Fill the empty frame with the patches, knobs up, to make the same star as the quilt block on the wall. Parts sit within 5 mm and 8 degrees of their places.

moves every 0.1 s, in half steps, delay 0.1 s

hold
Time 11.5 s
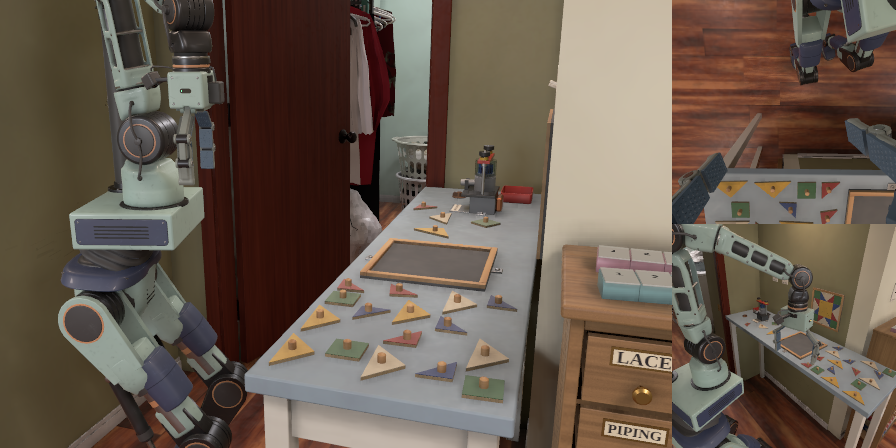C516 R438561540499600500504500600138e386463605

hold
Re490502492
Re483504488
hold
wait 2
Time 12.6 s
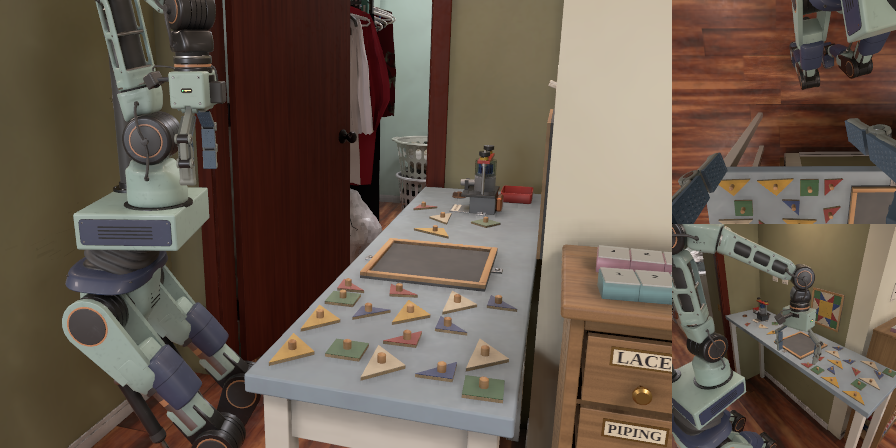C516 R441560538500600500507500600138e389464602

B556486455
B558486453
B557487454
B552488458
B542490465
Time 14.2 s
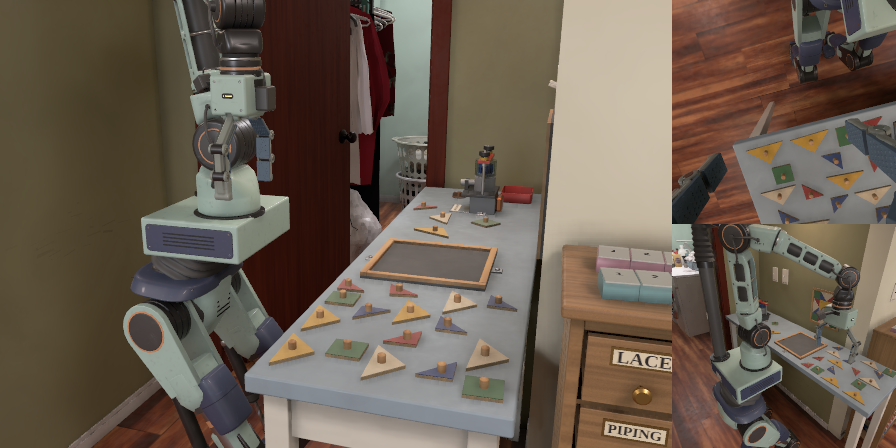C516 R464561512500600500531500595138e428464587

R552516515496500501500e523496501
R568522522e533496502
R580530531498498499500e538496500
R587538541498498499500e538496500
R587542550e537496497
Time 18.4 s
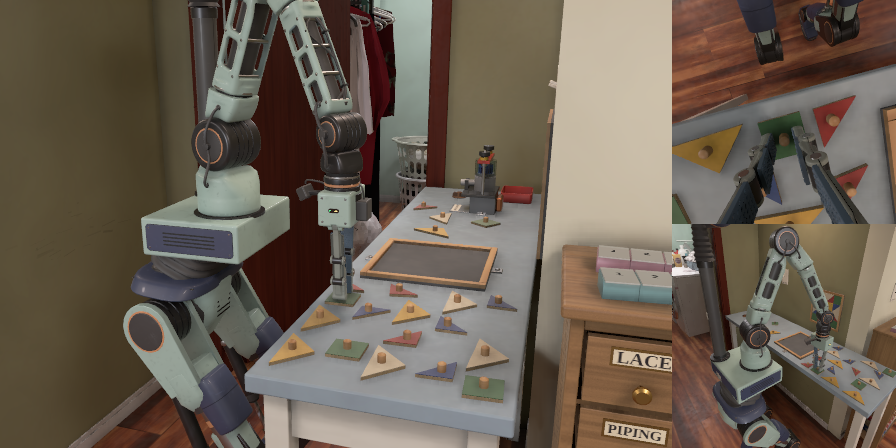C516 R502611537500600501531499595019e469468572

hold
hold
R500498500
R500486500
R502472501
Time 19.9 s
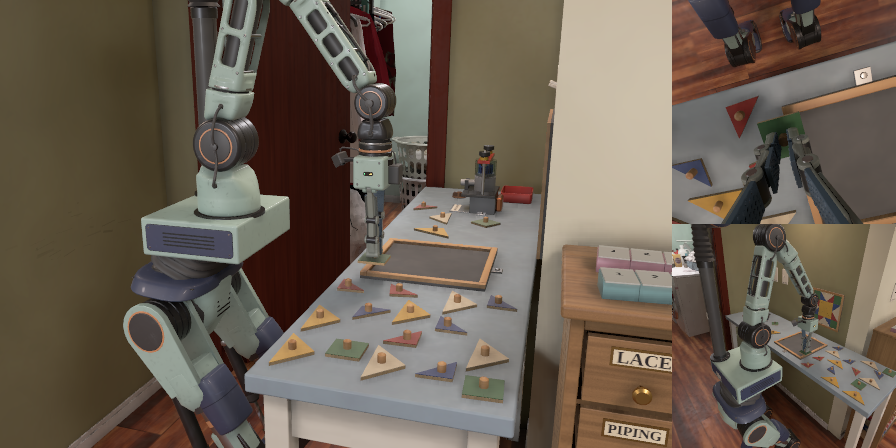C516 R519600565500600499532501595012e463465584

R528510543503502499500
R518516527
R506520513
R501520503
R500512500
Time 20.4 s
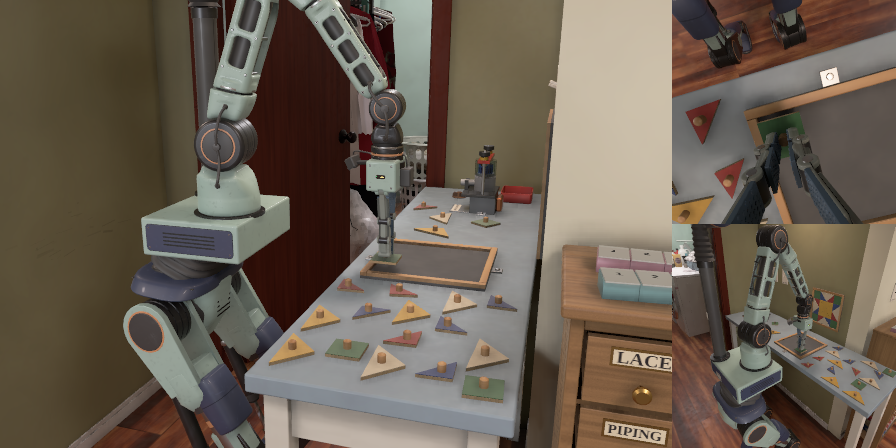C516 R524604573500600500533500594012e469466585

hold
R500500500
hold
hold
R501506498
R499512497
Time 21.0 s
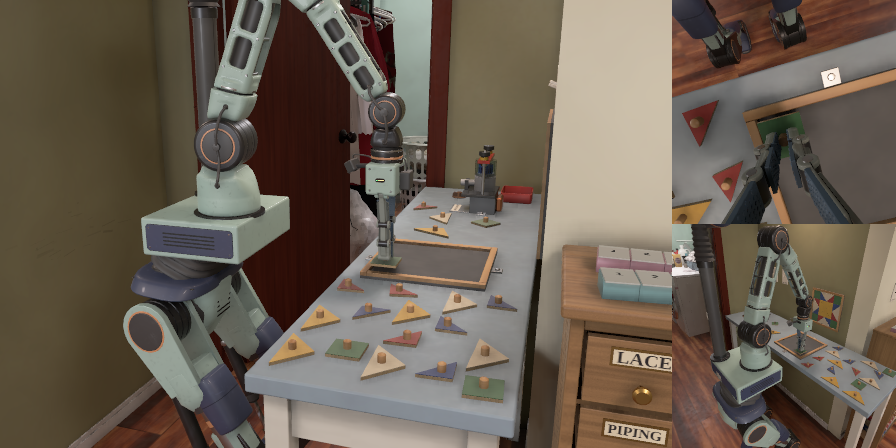C516 R524605573500600500533500594012e471467585

R499514497
R498514499
R498512499
R496508499
R496504499
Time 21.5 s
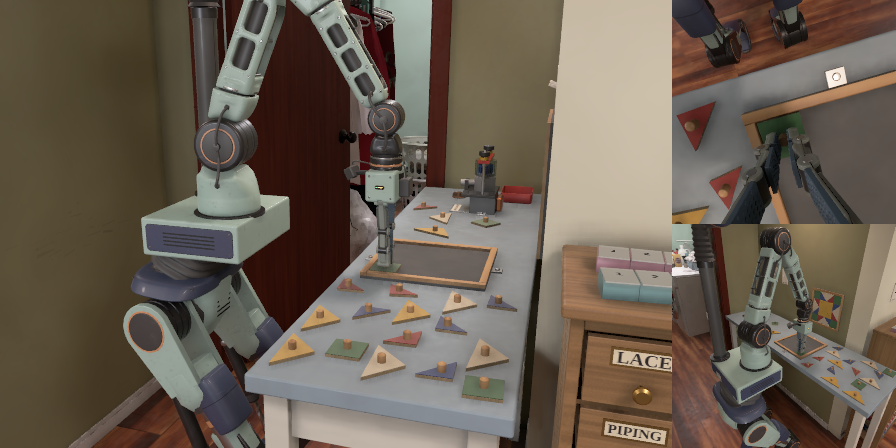C516 R524609573500600500533500594012e473468584

hold
hold
hold
R500500500500500500516
hold
hold
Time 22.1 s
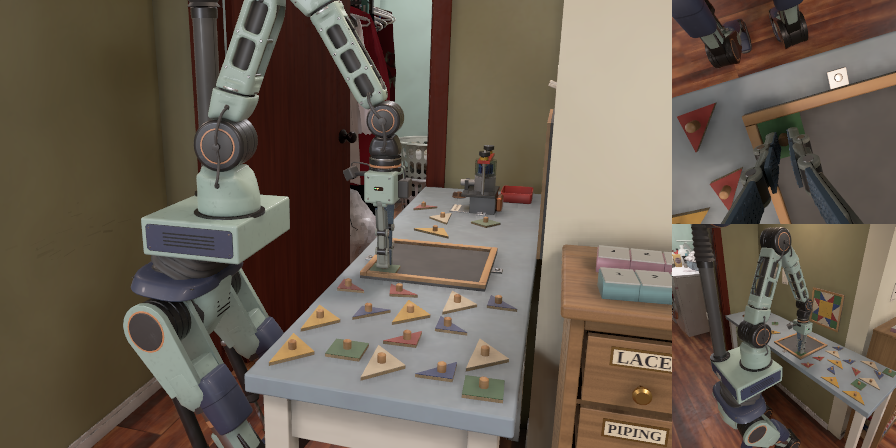C516 R524609573500600500533500594017e474468584

hold
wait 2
R500492500
R500478500
R497468491
R493470477
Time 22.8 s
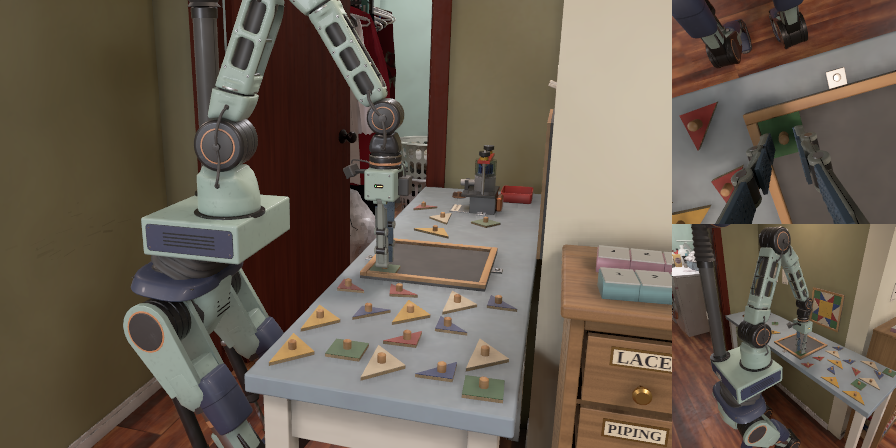C516 R524607573500600500533500594028e472467584

R490478455
R485490432499502502500
R480498413
R476502401500502500500
R472500394500504500500
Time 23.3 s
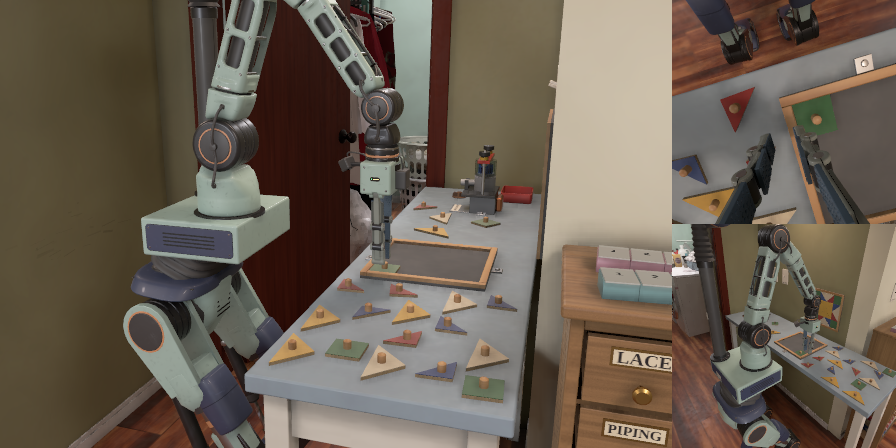C516 R521602559500600500533500594028e468466581

R472500392
R474500394
R474500394497502501500
R472500392497504501500
R474500393
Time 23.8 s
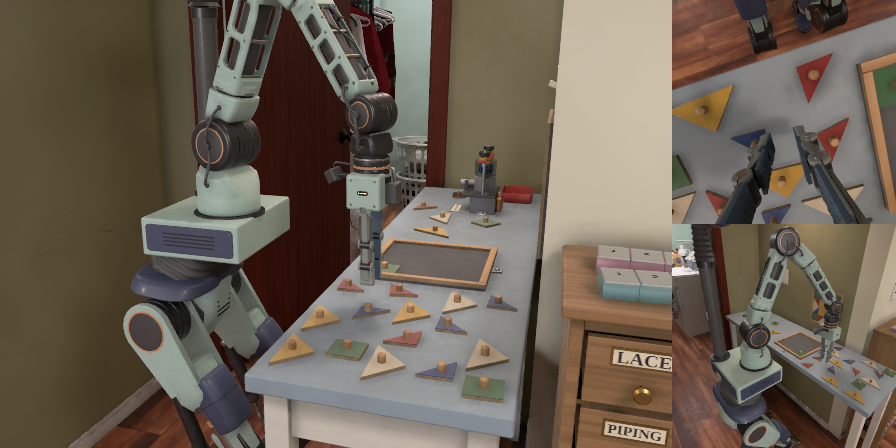C516 R514602530500600501536499593028e470468571

R474500394498502499500
R474500394498504499500
R473498396
R476500401
R479506415498502499500
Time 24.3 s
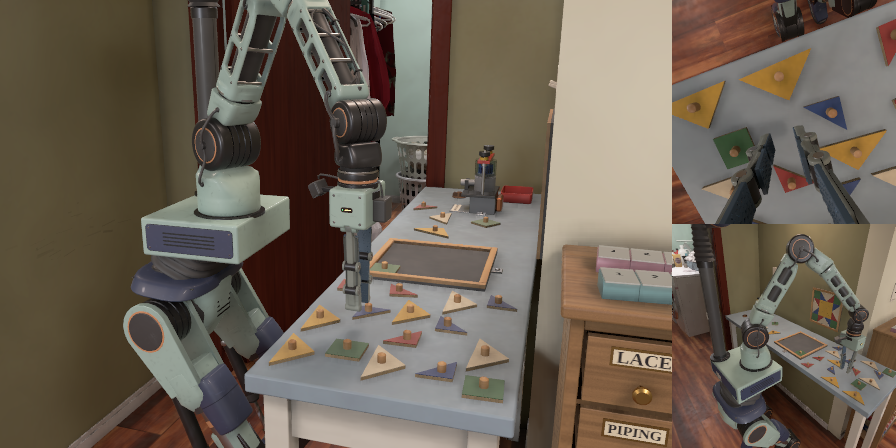C516 R508602501500600501538499592028e474474557

R483516431
R488524454
R494528473
R498526487
R500524494
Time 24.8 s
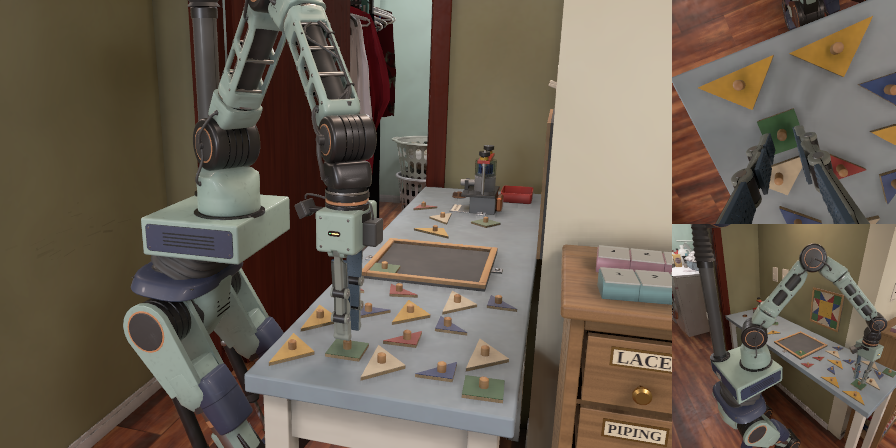C516 R504607485500600501539499592028e476481546

R501516498
hold
hold
hold
hold
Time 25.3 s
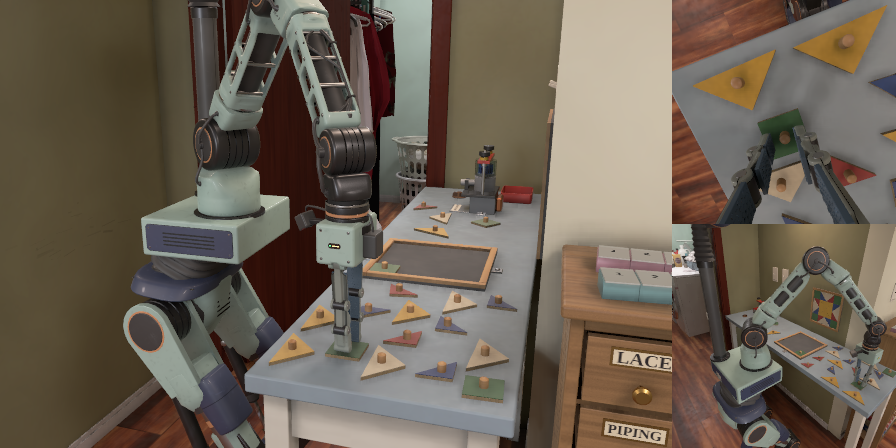C516 R504611484500600500539500592028e477482544

R499502502
R499504504
hold
hold
R500500500500500500472
hold
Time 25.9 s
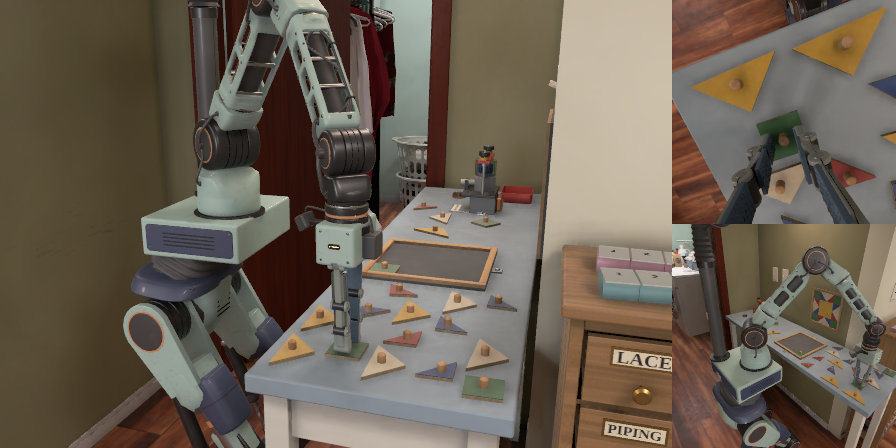C516 R504611485500600500539500592027e477482544

hold
hold
hold
hold
R500498500
R500486500
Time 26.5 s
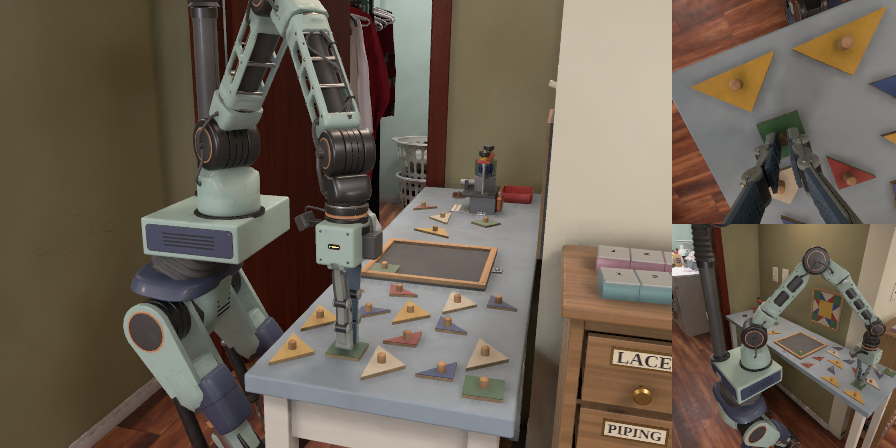C516 R504611485500600500539500592012e477482544

R501474503
R509464511
R520460523
R534466543
R548474558
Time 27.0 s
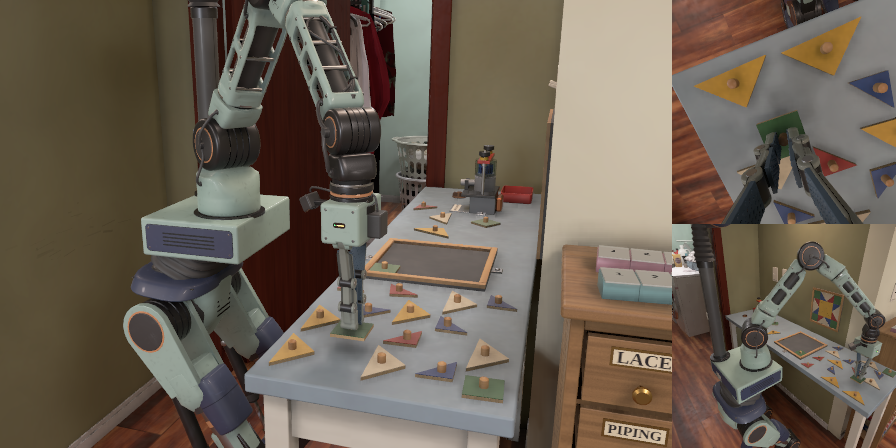C516 R507603488501600500539500592012e476479549

R560486572
R566498581
R571500584
R572500587
R571500586
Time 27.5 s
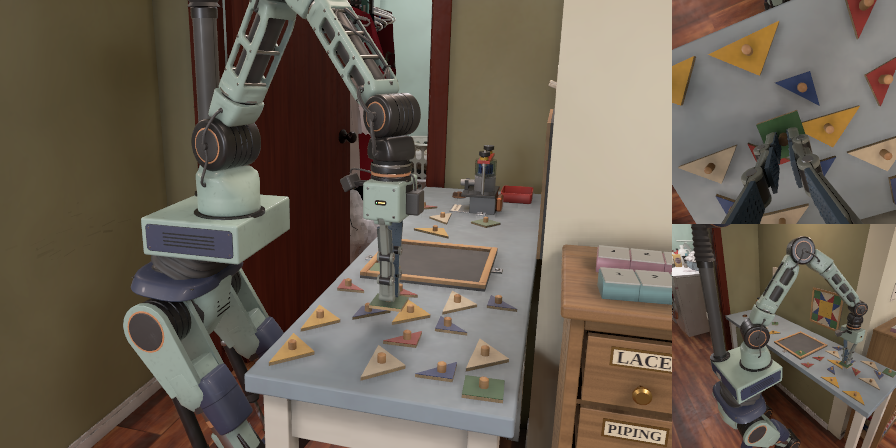C516 R523601509500600500539500592012e479475560

R570502588
R571500586
R571500584
R571500584
R569500586
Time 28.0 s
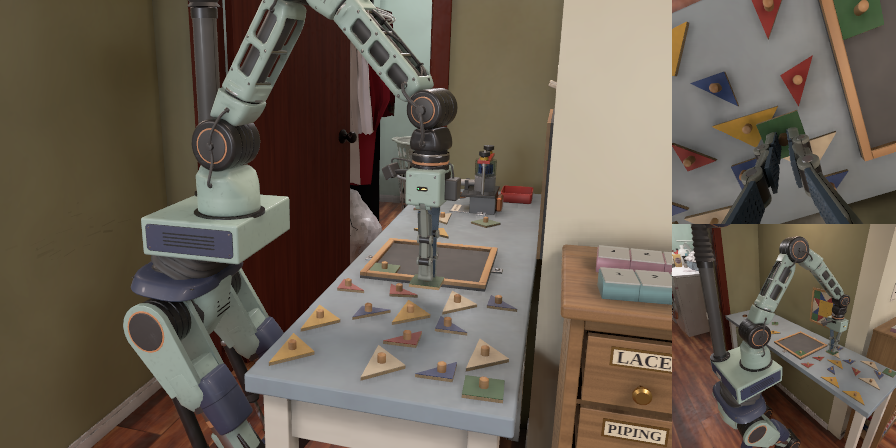C516 R542601533500600500539500592012e484475570

R571500586
R569500584
R562502575
R550504565503498499500
R536510545
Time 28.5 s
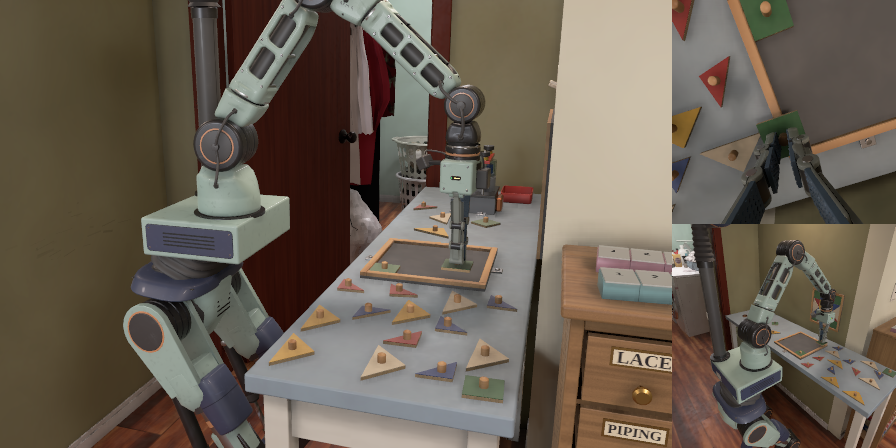C516 R559601555499600500539501592012e492477578

R525516527
R511520512
R503520503
R498512499
hold
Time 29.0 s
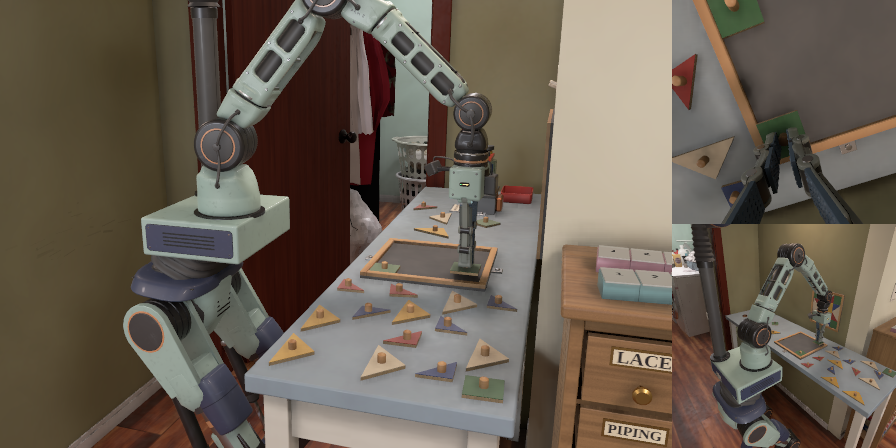C516 R563605560500600501539499592012e497480579

R501500498
hold
hold
R500506500
R500510500
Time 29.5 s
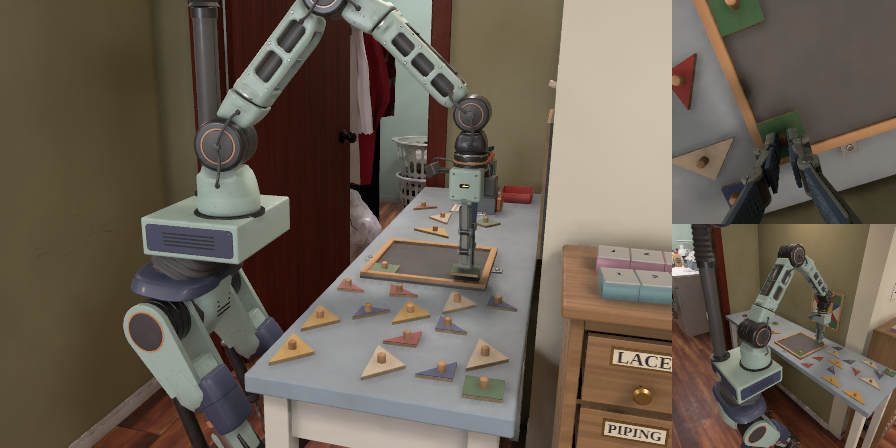C516 R563606560500600501539499592012e497481579

R500516500
R501516498
R501512496
R501508496
R501504498498502499500
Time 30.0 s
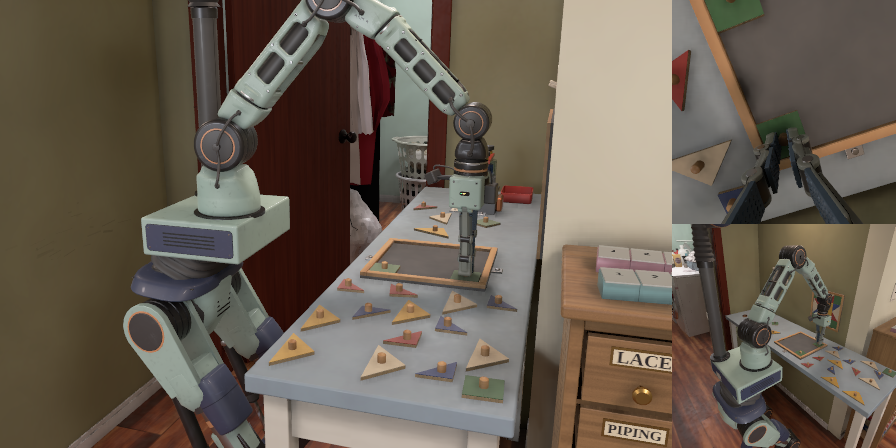C516 R563609559500600501538499592012e499482579

hold
R501500498500500500500
hold
hold
R500500500500500500516
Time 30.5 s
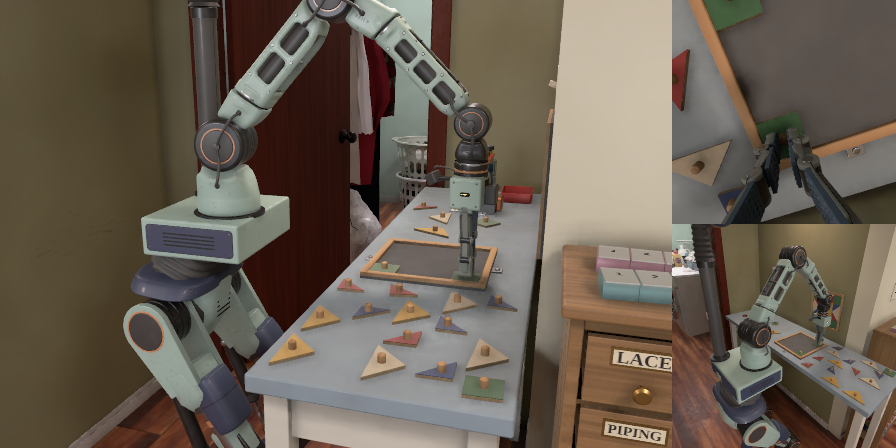C516 R563610559500600500539500592012e499482579

hold
hold
hold
R500498500
R500486500
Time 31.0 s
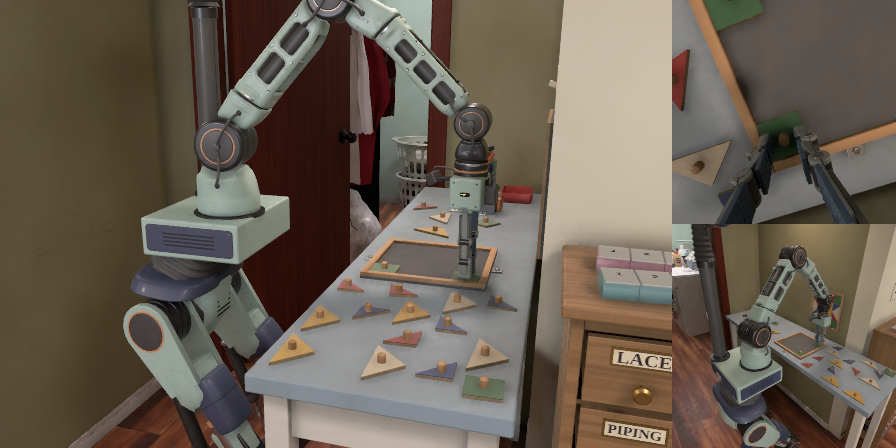C516 R563610559500600500539500592028e499482579

R501472498
R499468485
R495472469
R490484446
R488494427
